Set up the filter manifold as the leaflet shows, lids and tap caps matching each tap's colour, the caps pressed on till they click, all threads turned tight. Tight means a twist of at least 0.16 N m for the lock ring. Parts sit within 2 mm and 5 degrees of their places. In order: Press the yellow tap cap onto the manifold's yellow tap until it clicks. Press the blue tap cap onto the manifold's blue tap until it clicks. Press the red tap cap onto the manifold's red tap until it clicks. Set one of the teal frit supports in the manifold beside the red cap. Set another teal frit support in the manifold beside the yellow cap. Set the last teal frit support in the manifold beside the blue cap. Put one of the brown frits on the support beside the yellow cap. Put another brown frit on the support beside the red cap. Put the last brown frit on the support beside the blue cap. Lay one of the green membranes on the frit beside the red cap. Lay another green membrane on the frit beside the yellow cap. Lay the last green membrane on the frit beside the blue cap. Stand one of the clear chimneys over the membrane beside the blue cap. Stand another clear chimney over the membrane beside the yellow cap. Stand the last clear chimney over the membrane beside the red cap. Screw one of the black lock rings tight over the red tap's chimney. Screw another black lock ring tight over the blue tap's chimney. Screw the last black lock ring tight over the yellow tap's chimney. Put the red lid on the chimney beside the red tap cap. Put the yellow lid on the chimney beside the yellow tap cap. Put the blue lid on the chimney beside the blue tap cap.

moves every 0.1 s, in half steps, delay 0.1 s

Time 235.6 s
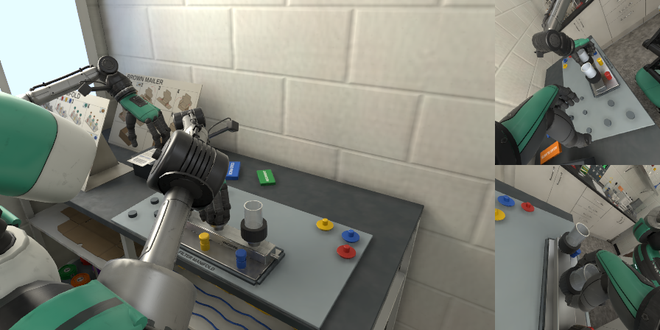C527 R475618420500600499543499410052t516513624i521581625m504579625r488574622l473576609e474559362 L424594470500600502409499542070t515496625i521411625m504410626r487410622l473410609e348565426

R502500499500486500500t500499500i500501500m500501500
R502500499500474500500r500502500l500502500e521492492
R502502499500442500500t500499500i500502500m500502500r500503500l500503500e544484484
R502502499498408501500t499499500i500503500m500503500r500504500l500504500e566478473
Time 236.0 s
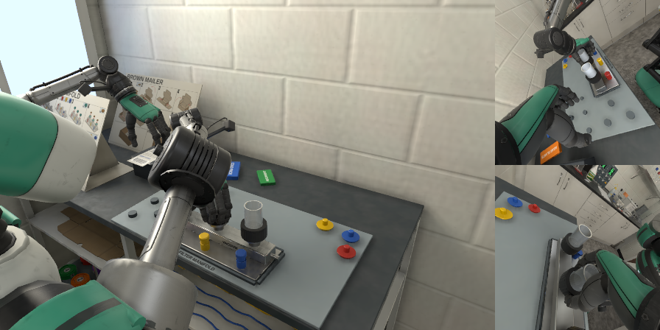C527 R475618420501600499552499415056t516511624i521582625m504580625r488574622l473576609e475557361 L424594470500600502409499542070t515496625i521411625m504410626r487410622l473410609e348565426

R499498498498390501500t499495500i500505500m500505500r500506500l500506500e584490468
R498498497500386500500t499493500i500506500m500506500r500512500l500511500e595508466
R500496500503386501500i500503500
R500498500503388501500t500498500m500503500
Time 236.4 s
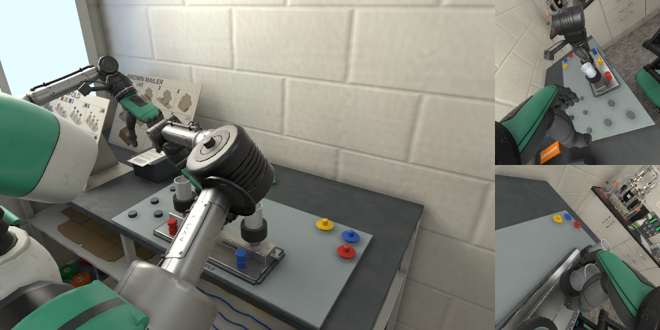C527 R475618420500600498596499473065t515506624i521587626m504585625r488582622l472585609e492556355 L424594470500600502409499542070t515496625i521411625m504410626r487410622l473410609e348565426

R499500498500388500500t500501500l500501500e579492441
R499500498500388500500l500501500
R499500498500388500500
R499502498498388501500t500501500e571516429
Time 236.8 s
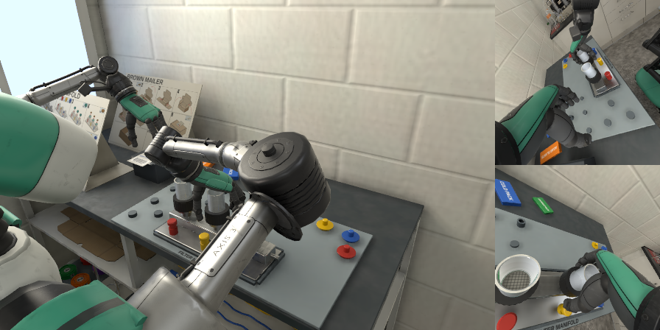C527 R475618420500600499585500553069t515504624i521588626m504588625r488588622l472590609e509554342 L424594470500600502409499542070t515496625i521411625m504410626r487410622l473410609e348565426

R501502497498388501500
R502502499500388500500
R502502499501394502500
R502502499499402503500e528542473
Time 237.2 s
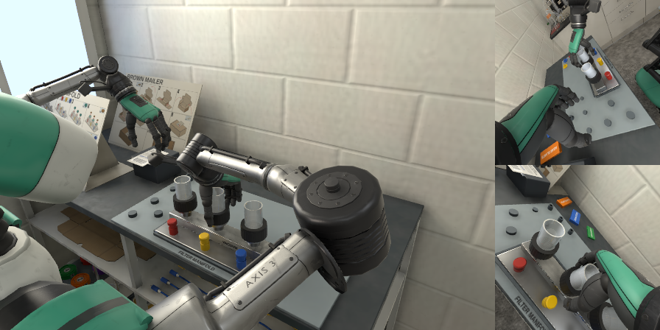C527 R475618420501600499517501598068t515505624i521588626m504588625r488588622l472591609e523560328 L424594470500600502409499542070t515496625i521411625m504410626r487410622l473410609e348565426

R503502501498406501500
R501502502498408501500e505544511
R500504500499406503500
R500502500499400503500e482546547
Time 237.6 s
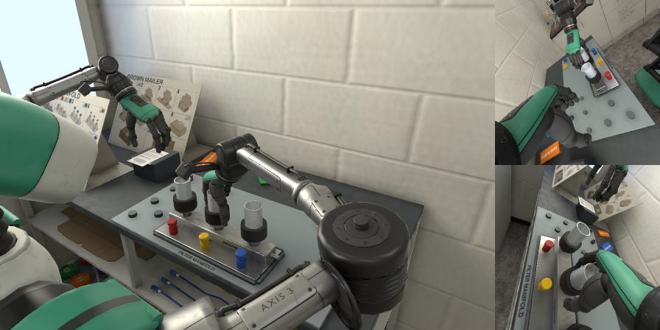C527 R475618420501600499449502586068t515505624i521588626m504588625r488588622l472591609e527569325 L424594470500600502409499542070t515496625i521411625m504410626r487410622l473410609e348565426

R501502502498394501500
R498500501498388501500
R497502499500392500500e436516583
R497500499500412500500
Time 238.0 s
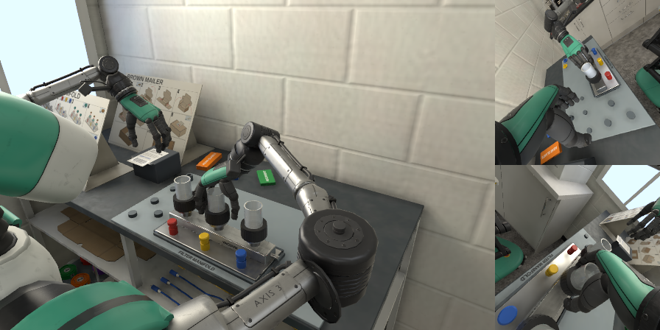C527 R475618420500600499403500526068t515505624i521588626m504588625r488588622l472591609e520578338 L425594470500600502409499542070t515496625i521411625m504410626r487410622l473410609e348565426

R499498498500438500500
R501500497499466498500
R502500499
hold
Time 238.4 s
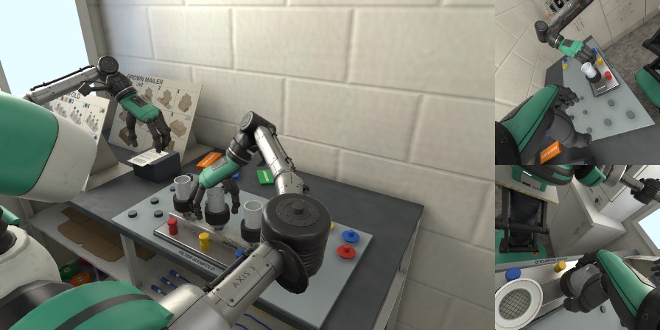C527 R475618420499600499402499478068t515505624i521588626m504588625r488588622l472591609e511579348 L424594470500600502409499542070t515496625i521411625m504410626r487410622l473410609e348565426

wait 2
Rt500501500m500499500l500499500
R500498500500502500500t500505500i500496500m500495500r500496500l500494501
R500498500500504500500
R500498500501506502500t500505500i500496500m500495500r500495500l500494500
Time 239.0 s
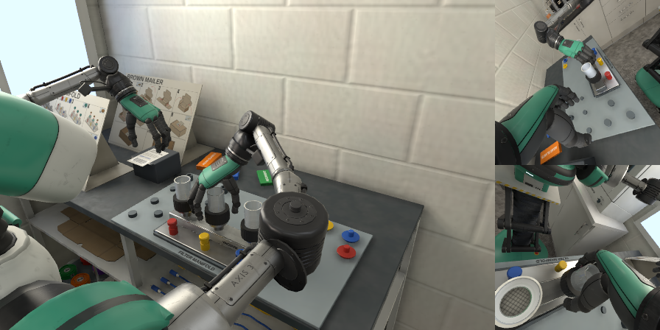C527 R475618420500600499402500478066t515506624i521587626m504587625r488588622l472589609e510579349 L424594470500600502409499542070t515496625i521411625m504410626r487410622l473410609e348565426

R500500500501508502500t500505500i500495500m500495500r500495500l500496500
R500500500500512500500t500505500m500495500r500495500l500496500
R500498500500518500500i500495500m500495500r499495500l500496500
R500498500502534499500t500504500i500498500m500499500r499496500e530494472
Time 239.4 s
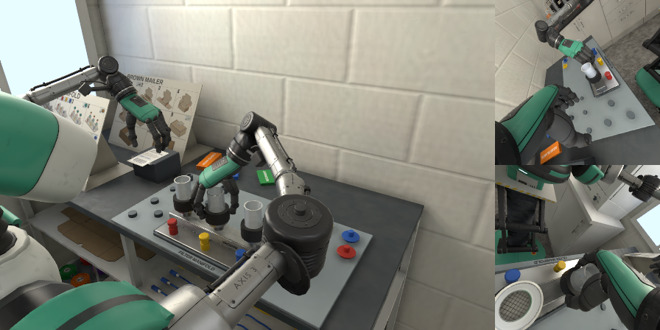C527 R475618420500600499401500484056t515511624i521582626m504581625r488581622l472582609e512579347 L424594470500600502409499542070t515496625i521411625m504410626r487410622l473410609e348565426

R500500500502552499500t501513499i500494500m501498500
R502500499500576500500t501521497i500490499m501496499
R502500499500596500500t502522497i499489499m500495499e554482428
R499498498500604500500t502522496i499487498m500492498r500497500l500498500
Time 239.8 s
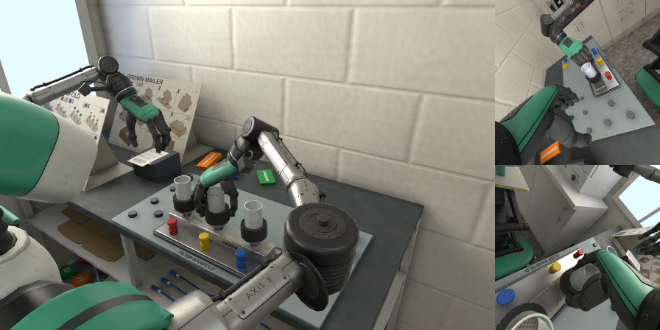C527 R475618420501600499402501522053t515513624i521582626m504581625r487578622l472579609e520578339 L424594470500600502409499542070t515496625i521411625m504410626r487410622l473410609e348565426

R497498499503602501500i499486498
R498498501503598501500e516444454
R498498501501592502500
R498498501501592502500
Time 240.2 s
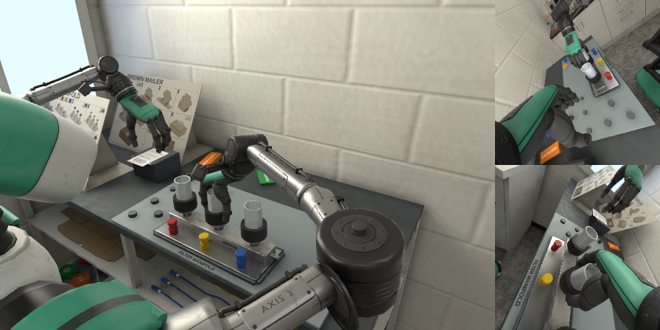C527 R475618420501600499443501582052t515514624i521582625m504581625r487575622l472577609e527569326 L425594470500600502409499542070t515496625i521411625m504410626r487410622l473410609e348565426

R498498501501592502500e477436505
R498496501500594500500
R498496501500602500500
R498496501500608500500e444462557
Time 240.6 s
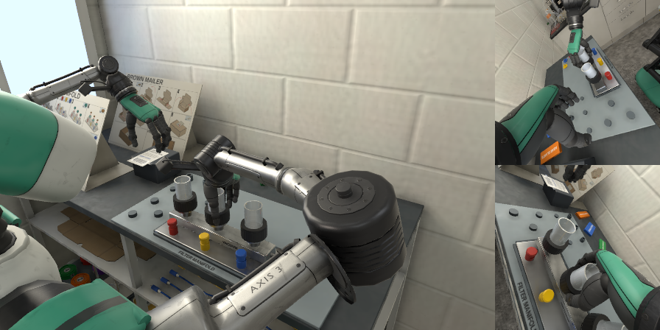C527 R475618420500600499507501600052t515514624i521582625m504581625r487575622l472577609e523557326 L425594470500600502409499542070t515496625i521411625m504410626r487410622l473410609e348565426

R498496501500608500500
R499496503500608500500e428480569
R499496503499610498500
R500496500499610498500t504522497e419500570
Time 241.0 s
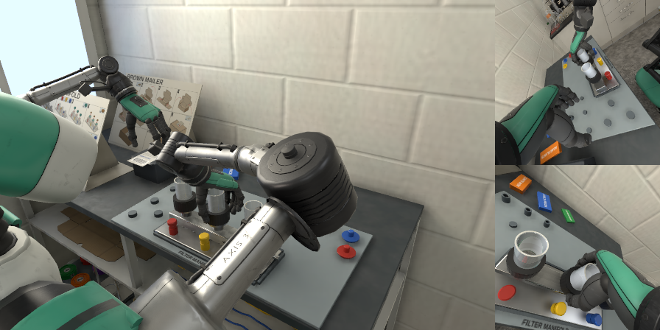C527 R475618420499600499575501566052t514514624i521581625m504580625r487575622l472577609e510551339 L424594470500600502409499542070t515496625i521411625m504410626r487410622l473410609e348565426

R500496500499610498500
R500496500500608500500e438542563
R500496500500608500500e452568559
R500498500498610501500e438546548 Le500500500
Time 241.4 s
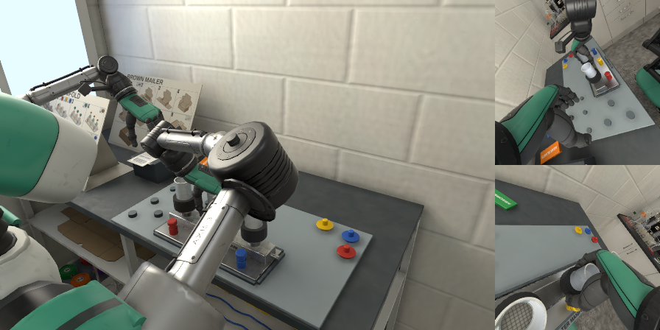C527 R475618420500600500600500493052t515513624i521581625m504580625r487575622l472577609e496554352 L424594470500600502409499542070t515496625i521411625m504410626r487410622l473410609e348565426

R501500497496610500500e416506536 Le500500500
R499498498497602499500e408488527
R499496498500584500500e424494522
R500496500501560502500e443500515
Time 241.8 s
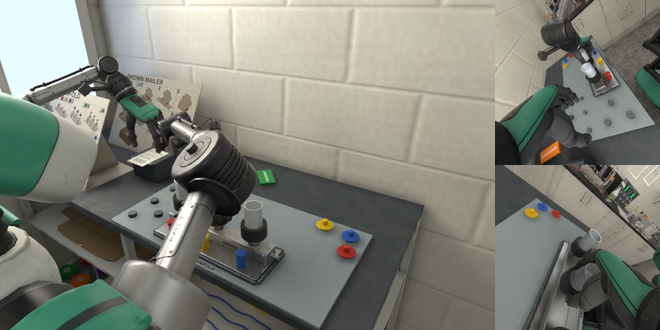C527 R475618420501600499566499425052t515513625i521581625m504580625r487575622l472577609e481559360 L424594470500600502409499542070t515496625i521411625m504410626r487410622l473410609e348565426

R500496500499530503500
hold
R499496498498502501500t505522496
hold
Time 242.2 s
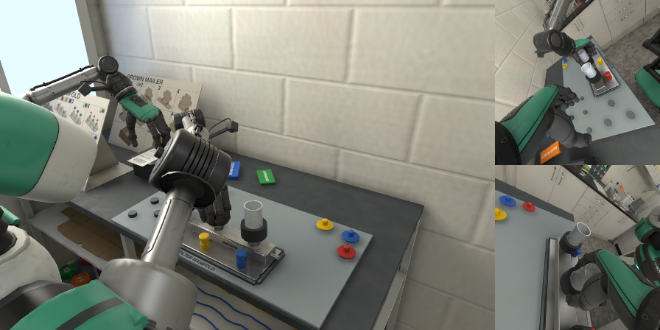C527 R475618420501600500543500410052t514514625i521581625m504580625r487575622l472577609e474559362 L424594470500600502409499542070t515496625i521411625m504410626r487410622l473410609e348565426

hold
R499496498499498503500t503515498i499491499m500495499
R501498497498494501500t500503500i500498500m500499500
R501498497498488501500t499499500i500501500m500501500r500501500l500501500
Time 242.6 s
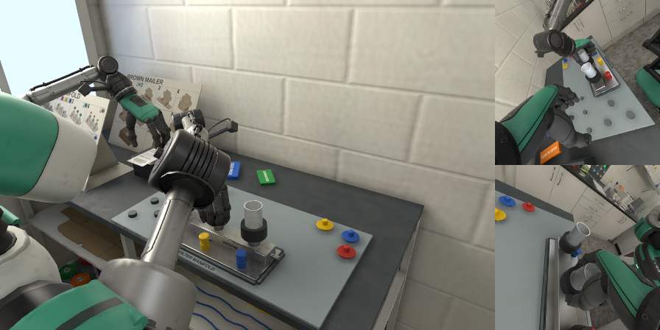C527 R475618420501600500543499410052t516514625i521582625m504580625r487575622l472577609e474559362 L424594470500600502409499542070t515496625i521411625m504410626r487410622l473410609e348565426

R499498498498474501500t500499500i500502500m500502500r500502500l500502500e517494494
R499500498497440502500t500499500i500503500m500503500r500503500l500503500e540486484
R499502498497406502500t500499500i500503500m500503500r500503500l500503500e563482477
R498498497498390501500t499493500i500506500m500506500r500509500l500509500e582488469
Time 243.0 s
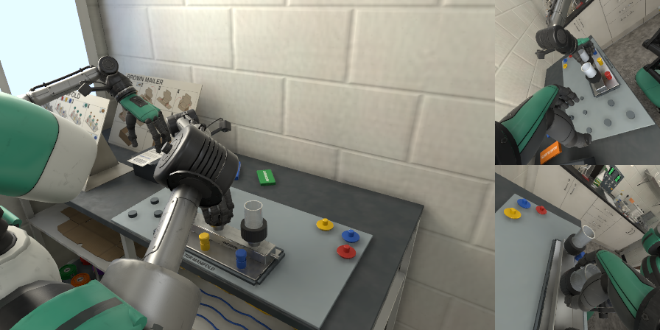C527 R475618420501600499563499422058t516510625i521584625m503582625r487576622l472579609e478557360 L424594470500600502409499542070t515496625i521411625m504410626r487410622l473410609e348565426

R498498497501386502500i500504500m501505500r500512500l501509500e596506465
R500496500501386502500
R498498501500388500500t500499500
R497500499500388500500t500501500l500502499e577492442
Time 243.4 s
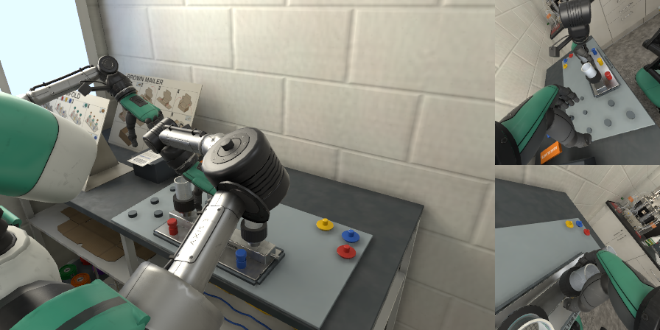C527 R475618420500600499599500483069t515505625i521588625m504588625r487586622l473588609e497555352 L424594470500600502409499542070t515496625i521411625m504410626r487410622l473410609e348565426

R499500498500388500500
R501500497500388500500
R501502497500388500500
R501502497498388501500e567528430
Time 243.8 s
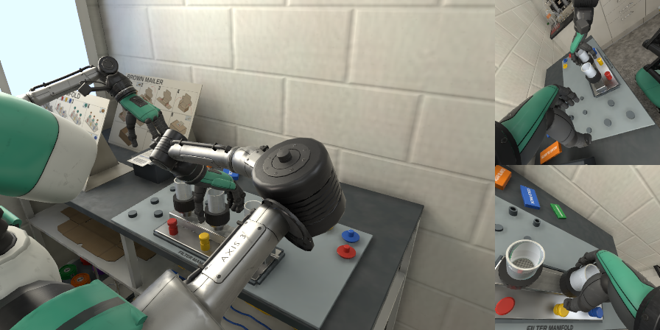C527 R475618420500600499572500570069t515505625i521588625m504588625r487589622l474587610e513555339 L424594470500600502409499542070t515496625i521411625m504410626r487410622l473410609e348565426

R501502497498388501500
R500502500499394503500
R503502501499402503500e530542469
R503502501499408503500
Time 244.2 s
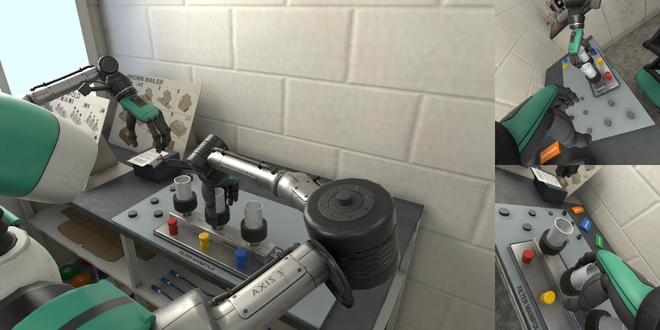C527 R475618420501600498498502600069t515505625i521588625m504588625r487589622l474587610e525563326 L424594470500600502409499542070t515496625i521411625m504410626r487410622l473410609e348565426

R501502502499408503500e507546507
R500502500498404501500
R500500500498398501500e483546544
R500500500498394501500
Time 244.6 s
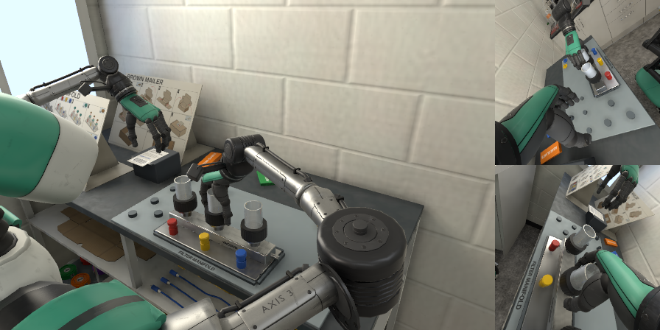C527 R475618420501600499435502576069t515505625i521588625m504588625r487589622l474587610e526572327 L425594470500600502409499542070t515496625i521411625m504410626r487410622l473410609e348565426

R498500501498390501500
R498502501499392503500e435516581
R497502499501412502500
R499500498500438500500
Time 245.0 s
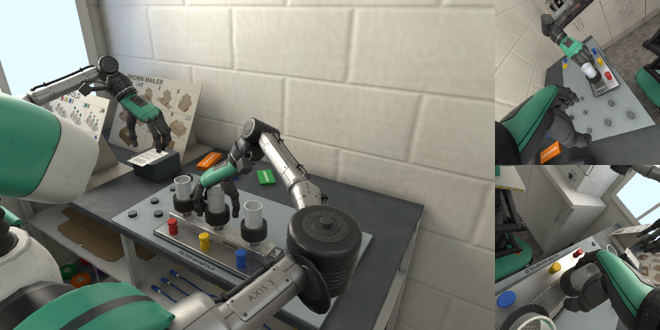C527 R475618420500600499400500507069t515505625i521588625m504588625r487589622l474587610e517579342 L425594470500600502409499542070t515496625i521411625m504410626r487410622l473410609e348565426

R501500497499466498500
hold
hold
hold
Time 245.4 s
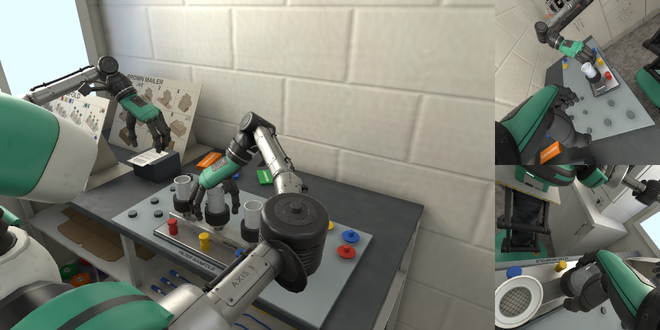C527 R475618420499600499403499477069t515505625i521588625m504588625r487589622l474587610e510579348 L424594470500600502409499542070t515496625i521411625m504410626r487410622l473410609e348565426

hold
Rt500499500i500499500m500499500l499503499
R498498501500502500500t500504500i500495500m500495500r500495500l499499500
R498498501500504500500l499499500
R500498500502506499500i500495500m500495500l499499499
R500498500502508499500t500504500i500495500m500495500r500495500l499502499
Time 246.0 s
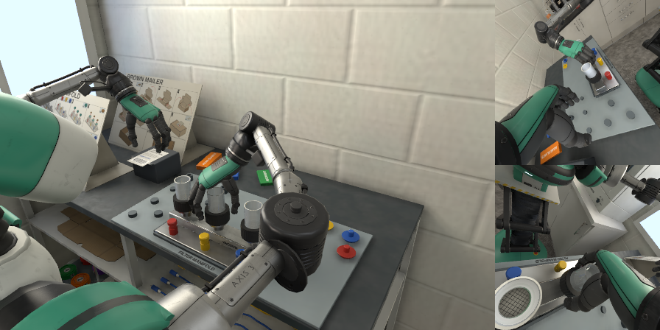C527 R475618420500600499402500479063t515507625i521585625m504584625r487586622l473584611e510579348 L424594470500600502409499542070t515496625i521411625m504410626r487410622l473410609e348565426

R500498500500512500500i500495500m500495500r500495500l499503498
R500500500500520500500t500504500i500495500m500495500r500495500l499506498
R502500499500534500500t500504500i500501500m499500500r500495500l499508498
R502500499500552500500t501507500i500497500m500499500r500495500e540494458
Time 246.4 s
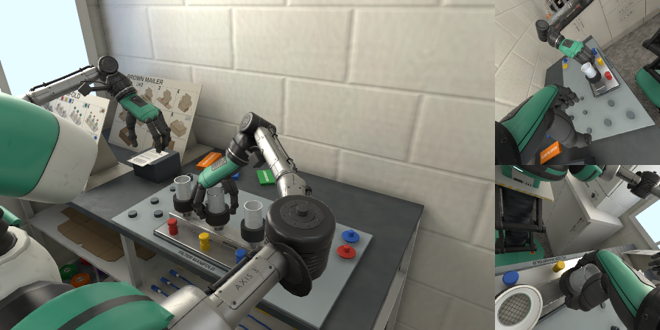C527 R475618420500600499401500488056t515510625i521581625m504580625r487580622l473583611e513579346 L424594470500600502409499542070t515496625i521411625m504410626r487410622l473410609e348565426

R502500499500576500500t501515498i500492499m500496499
R500500500500596500500t502521497i499487499m500493499l500501500e554480428
R500498500503604501500
R499498498503602501500t502521496i499485498m500491498r500498500
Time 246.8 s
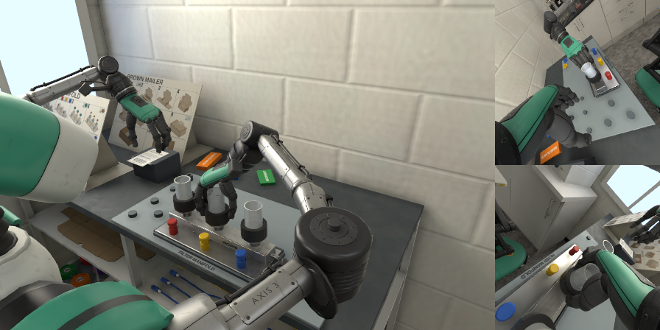C527 R475618420501600498408502540053t515513624i522581625m504580625r487576622l472590609e522577335 L425594470500600502409499542070t515496625i521411625m504410626r487410622l473410609e348565426

R499498498501598502500t501521497e514440455
R498498501501592502500
R497498499501590502500
R497498499500592500500
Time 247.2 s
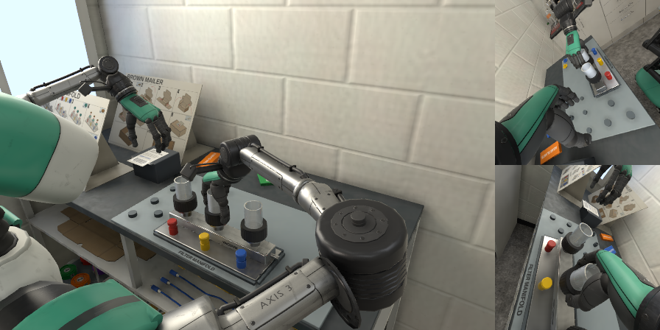C527 R475618420500600499458501591052t515513624i521581625m503580625r487574622l472589609e526566325 L425594470500600502409499542070t515496625i521411625m504410626r487410622l473410609e348565426

R498498501500596500500
R498498501500602500500e455450540
R498496501502606499500
R498496501502608499500
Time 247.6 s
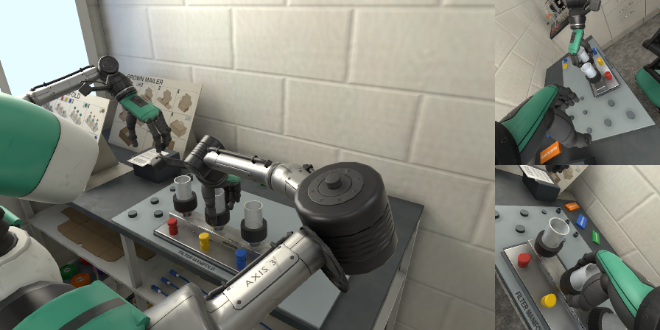C527 R475619420500600499526501597052t514513624i521581625m503580625r487574622l472589609e520555329 L425594470500600502409499542070t515496625i521411625m504410626r487410622l473410609e348565426

R498496501500610500500e430480568
R498496501499610498500t504521497m501492499
R498496501499608498500e422502568
R497498499499608498500
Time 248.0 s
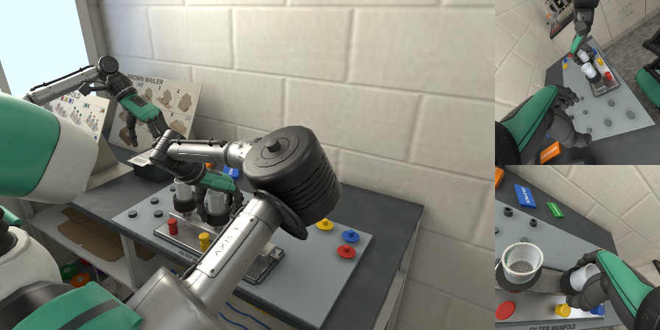C527 R475619420500600500587500549052t513513624i521580625m503579625r487574622l472589609e506551343 L425594470500600502409499542070t515496625i521411625m504410626r487410622l473410609e348565426

R497496499500610500500e439542560
R498496501498610501500e449566558
R499498498498608501500e437542547 Le501502502
R498500497497608499500t507522497i498486498e416502536 Le500500500
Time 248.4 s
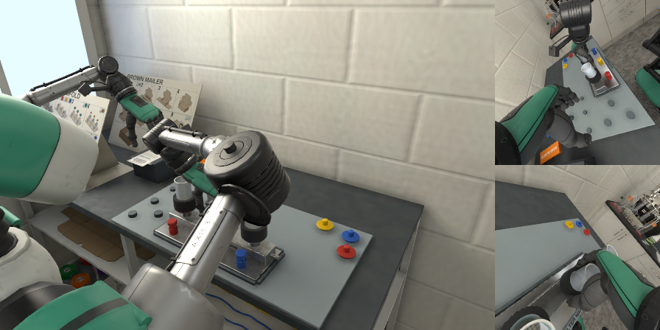C527 R475618421500600501596500473052t512513624i522580625m504580626r487574622l472589609e494559355 L424594470500600502409499542070t515496625i521411625m504410626r487410622l473410609e348565426

R496498498497604499500t510522497m500491498e408488527 Le499500498
R497496499500586500500e424496518
R498496501501562502500t517521497e444502512 Le499494498
R503496505501534502500t519521497
